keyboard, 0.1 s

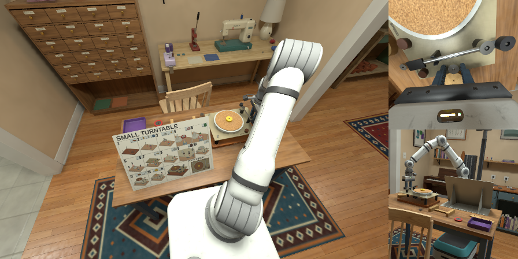R 360 642 611, 0 100 0, -7 0 100, 35. Base. Head -11 51. Camera 1546, 0 78 62, 100 0 0

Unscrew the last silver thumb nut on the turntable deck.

> a1 e13
